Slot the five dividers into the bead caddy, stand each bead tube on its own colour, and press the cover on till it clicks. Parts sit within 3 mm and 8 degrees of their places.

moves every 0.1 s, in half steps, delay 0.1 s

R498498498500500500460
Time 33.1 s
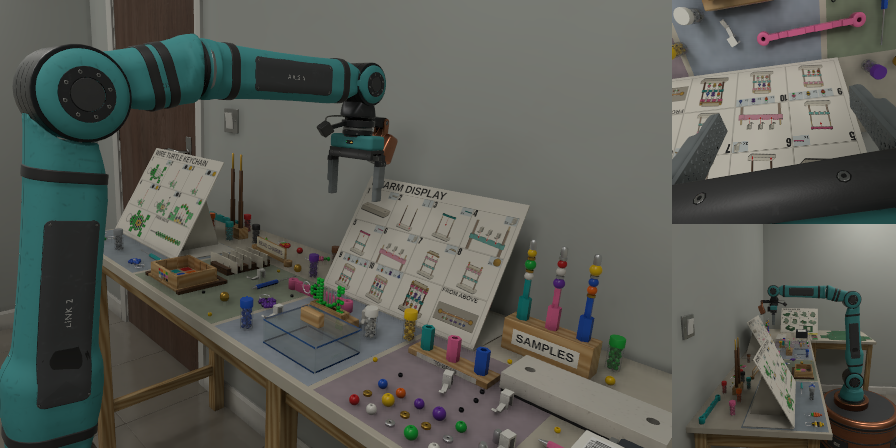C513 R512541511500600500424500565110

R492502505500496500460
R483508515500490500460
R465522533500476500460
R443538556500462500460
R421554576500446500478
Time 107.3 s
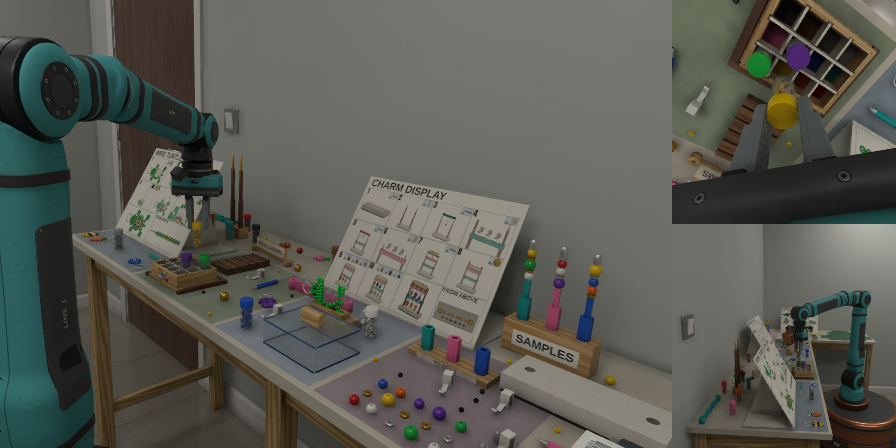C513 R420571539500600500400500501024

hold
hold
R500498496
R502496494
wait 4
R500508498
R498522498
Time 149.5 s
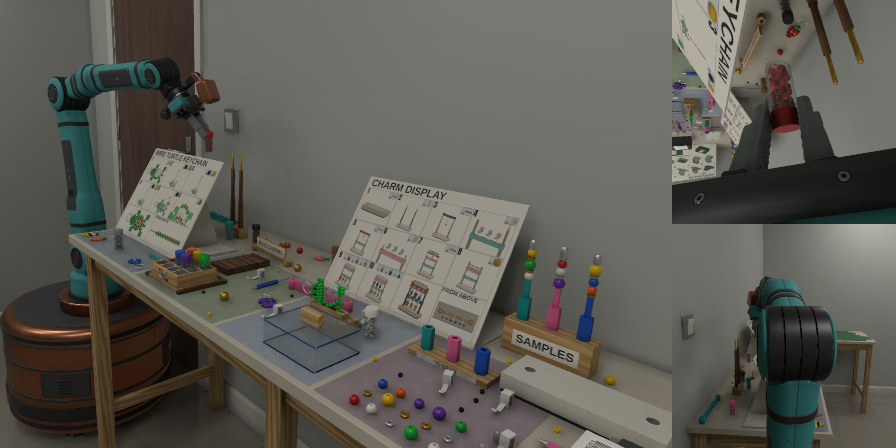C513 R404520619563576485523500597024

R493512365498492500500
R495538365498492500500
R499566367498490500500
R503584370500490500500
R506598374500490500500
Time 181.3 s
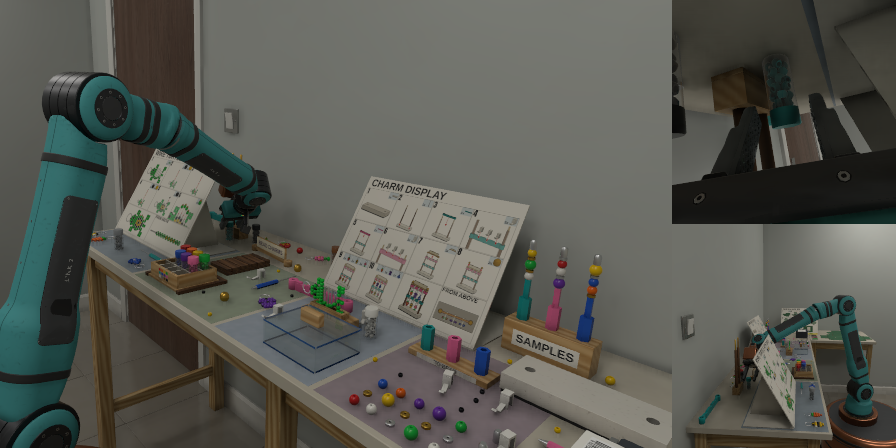C513 R421591627457564563417500444044

R500496498500500500460
R500496498500500500460
R500496498502500500460
hold
hold
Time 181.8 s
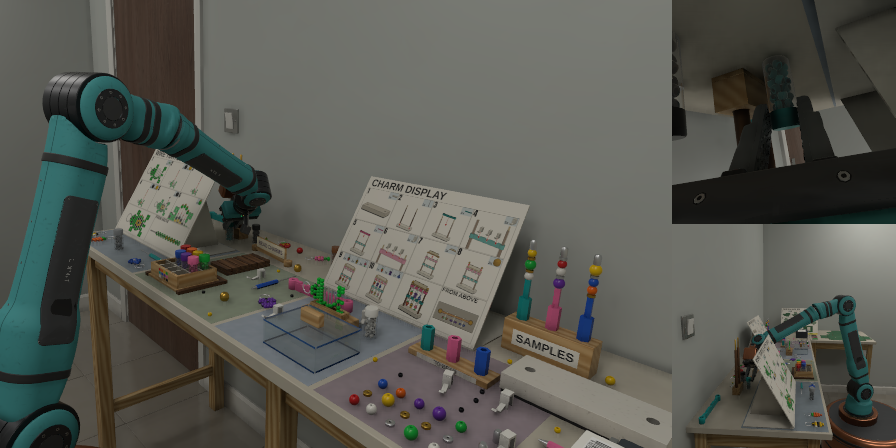C513 R421591627457564563417500444024

hold
R500484498
R500468498
R500444496
R502428494
R513422485500504502500
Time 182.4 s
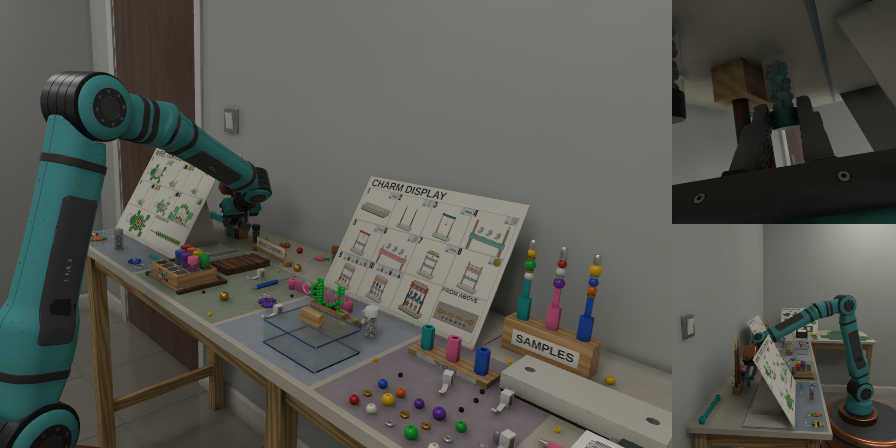C513 R421586627457564564417500444024

R530424474500510502500
R556432448498522502500
R578438426498534502500
R590438405498550502500
R587440391496562500500
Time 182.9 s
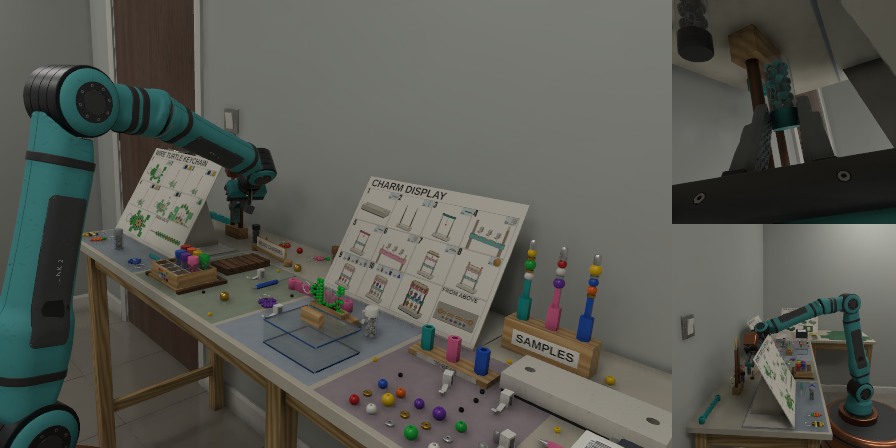C513 R430572618464564568411498455024

R568440387494572498500
R541446387492576497500
R515454397492576497500
R494462405492570497500
R481472416492566497500
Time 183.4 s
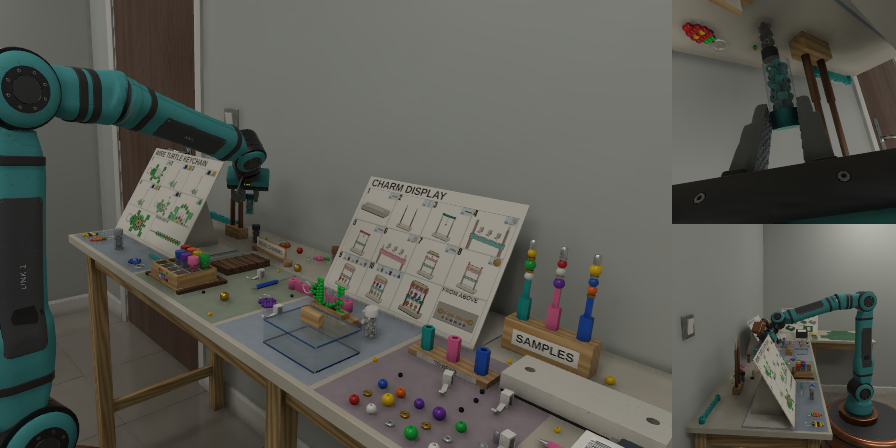C513 R441561597500567574400497503024

R472480423494560498500
R466486429496556500500
R461490435498554498500
R459494438500552498500
R457500440500552498500
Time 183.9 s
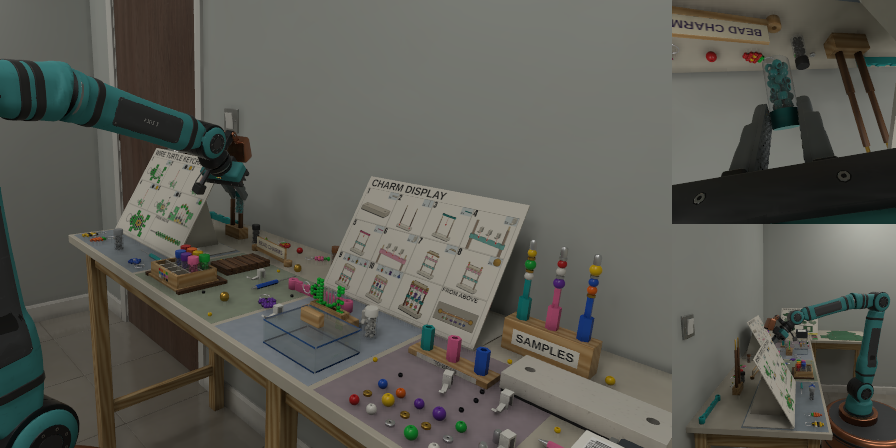C513 R435558582530570565410499543024

R455504438502552498500
R451508434502556496500
R448510429502560496500
R440516423502566494500
R433520416502572494500
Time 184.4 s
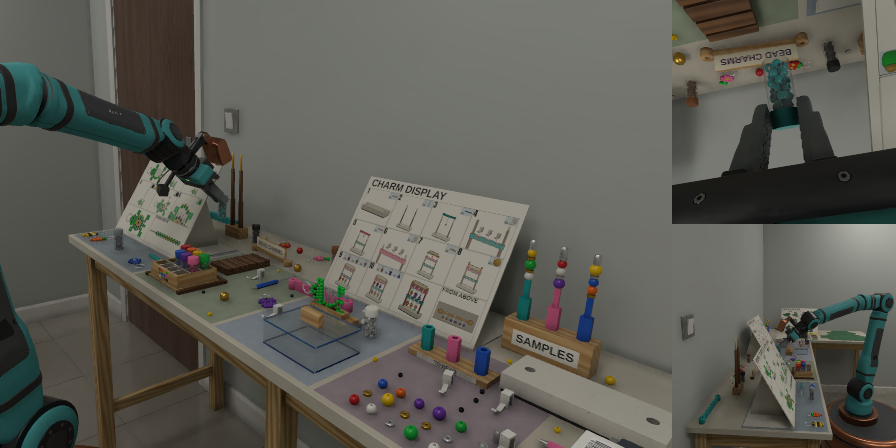C513 R425560569554568550433499574024

R425526410502576494500
R423532407502578494500
R425538410500576496500
R429540418498570498500
R441534433496556500500
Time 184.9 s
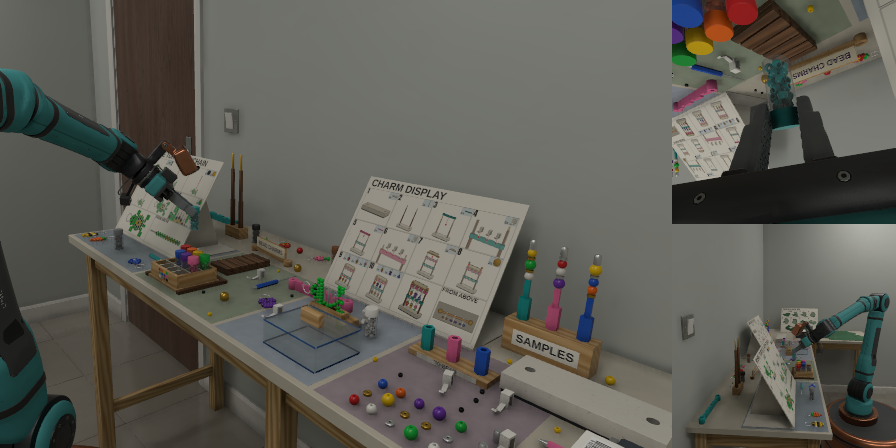C513 R411566551574565518478498598024

R458526452496540500500
R474516470498524500500
hold
hold
hold
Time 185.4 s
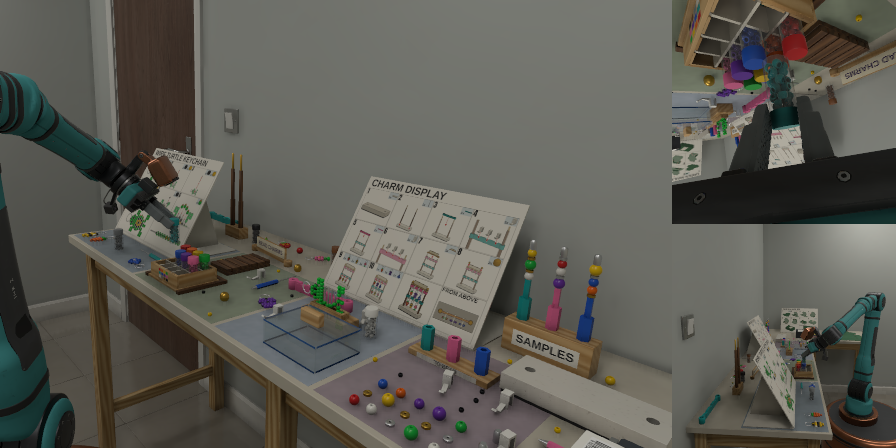C513 R404571543577564500501499600024

hold
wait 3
R498500500
hold
hold
R500498498
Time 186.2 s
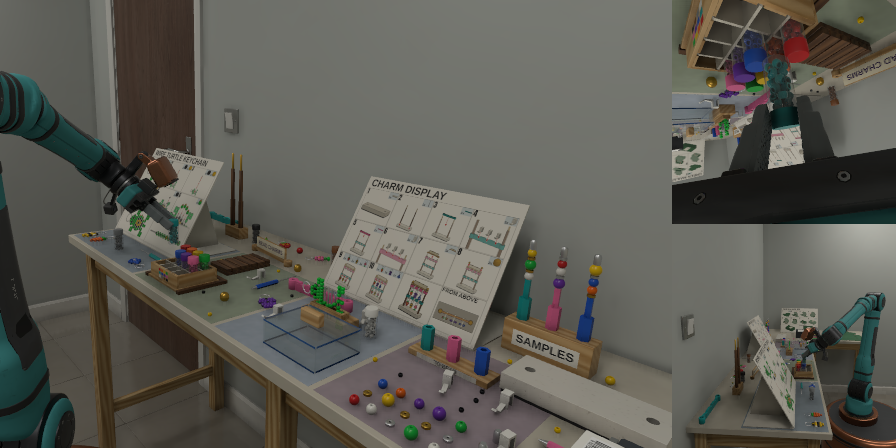C513 R404571543577564499501500600024

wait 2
R500508498
R500520498
R500540498
R500552498
R498556498
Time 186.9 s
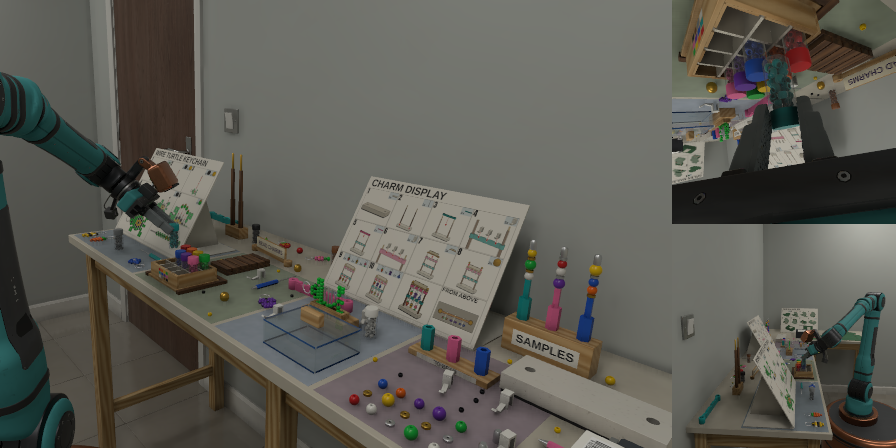C513 R404576543577564499501500600024

R498550498500500502500
R498544498
R500542496
R500538498
R500530498
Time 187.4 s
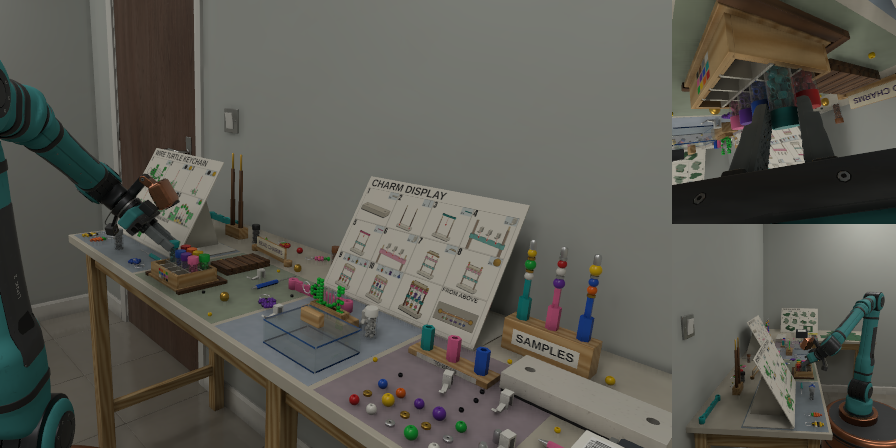C513 R404586543576565499501500600024

R498518498
hold
hold
R500498498
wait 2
R500498498500500500510
R500498498500500500507
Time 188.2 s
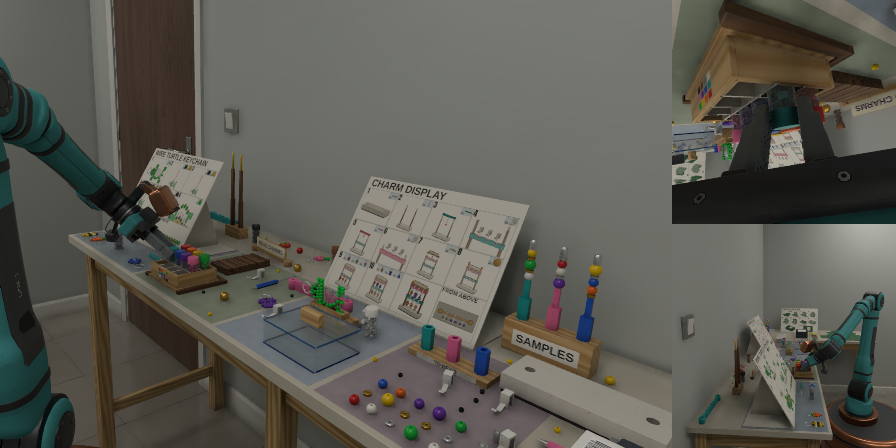C513 R404589543576565499501500600024

hold
hold
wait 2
R498484498
R500468498
R504444496
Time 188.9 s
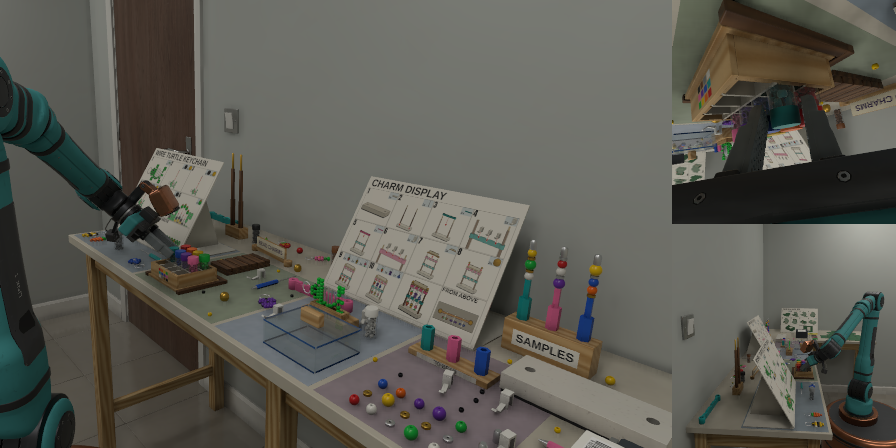C513 R404587543576565499501500600031

R513428491500498502500
R540426477499494510500
R569434464501488518500
R594452452500484522500
R605466448500482524500
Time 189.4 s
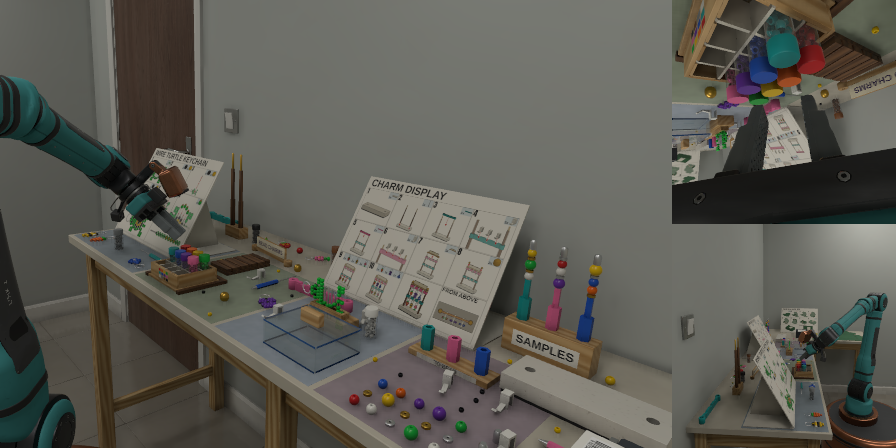C513 R413575539570571502496500600031

R607476447498482524513
R607482447498482522500
R605486446498482522500
R605490446498482520500
R607492447496482520500
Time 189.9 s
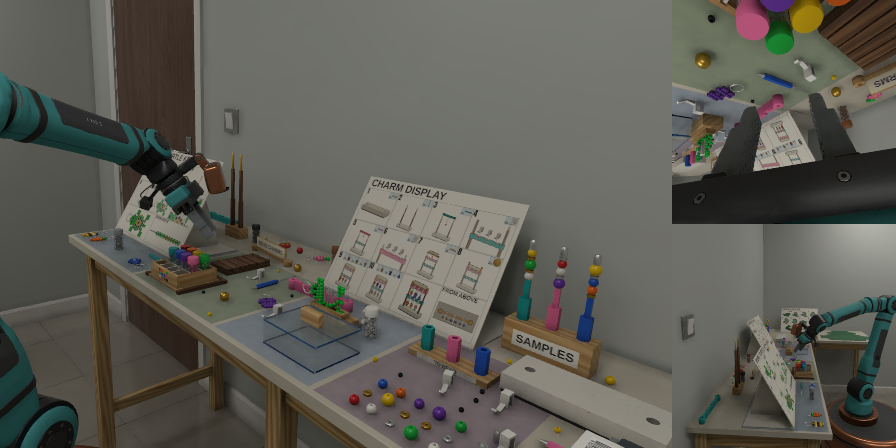C513 R435571528556582509483500599044

R607492447497482518500
R609494445497480518500
R609494445497480518500
R611496441495480518500
R617494439493480517500
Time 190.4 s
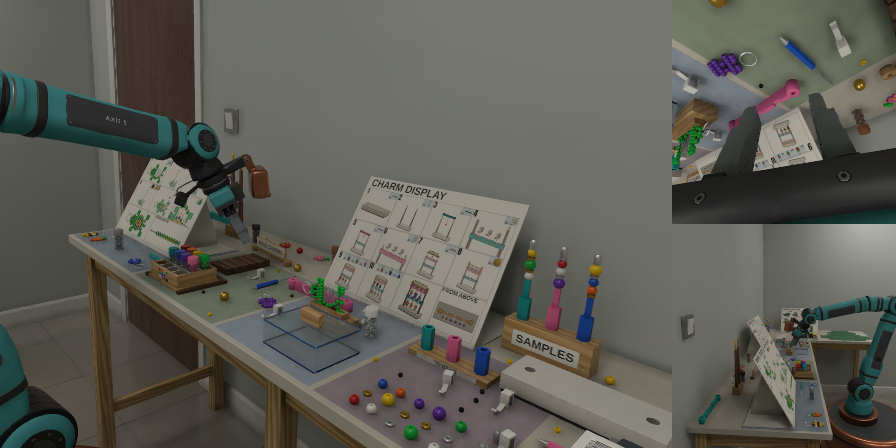C513 R457570517543589514470499595044

R624496436490480519500
R632496431490480521500
R637500425490478521500
R641502421488476521500
R641506417488476521500
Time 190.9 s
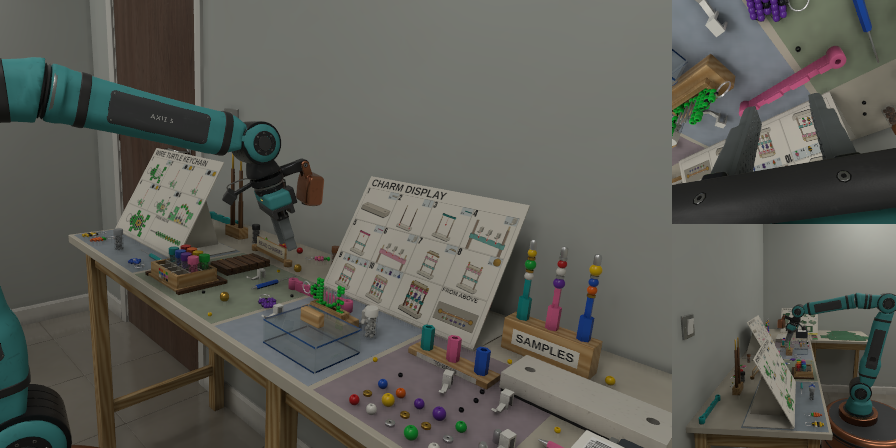C513 R484570504527595514455500590044

R640512413486476523500
R636520409486476523500
R629528400484474521500
R617536395484474521500
R599544392482476519500
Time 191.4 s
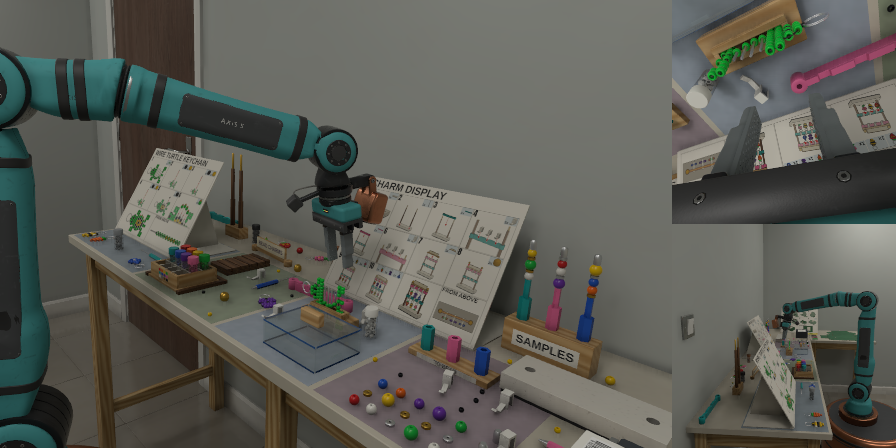C513 R511574485510599508440499580044

R579546398485480517500
R553538418487484513500
R531526442491490507500
R513514469494494503500
hold
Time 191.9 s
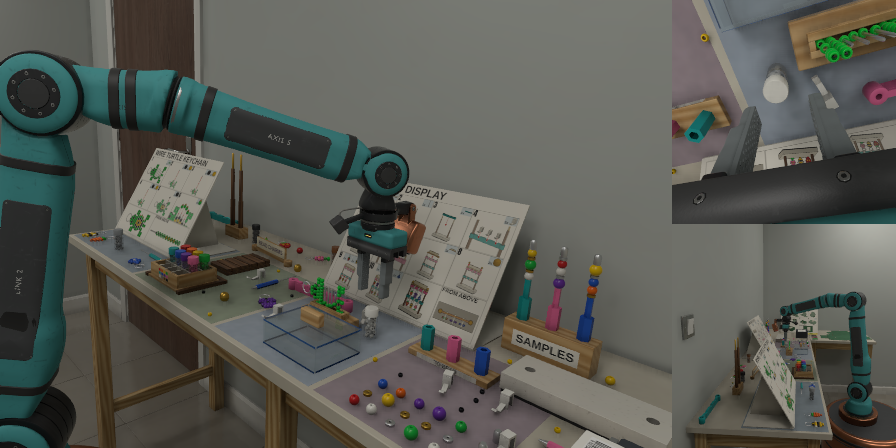C513 R523581469500600501432500573044

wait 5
R498496502
hold
hold
R496496500
hold
hold
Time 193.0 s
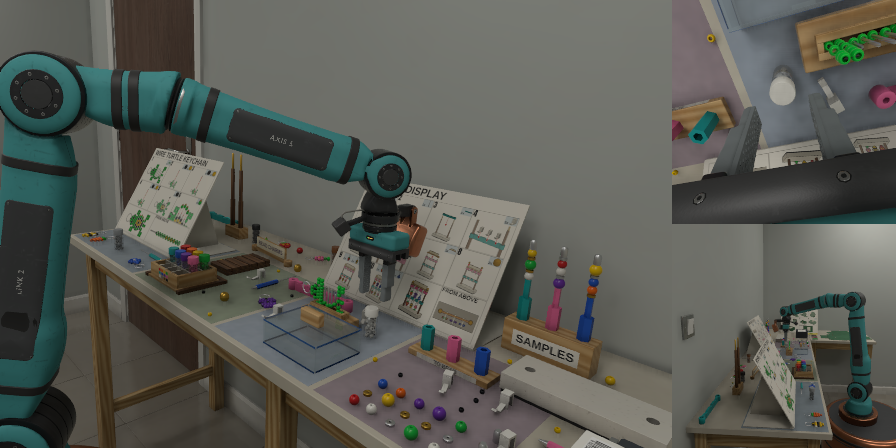C513 R523581469500600500431500573044

R498498500
R498508500
R498518500
R496534500
R496542500
R498542500
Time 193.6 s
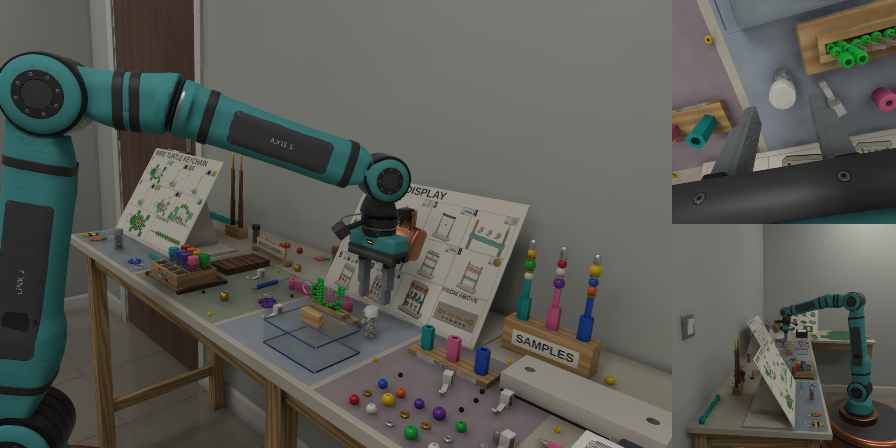C513 R523585469500600500431500573044

R498534500
R498520500
hold
hold
R498498500500500500460
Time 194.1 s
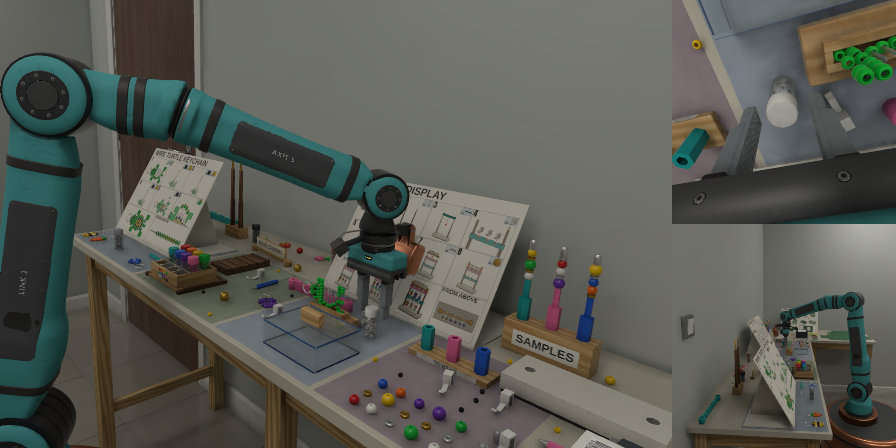C513 R523591469500600500431500573044

R498498500500500500460
R498498500500500500460
hold
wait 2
R498484500
R498468500
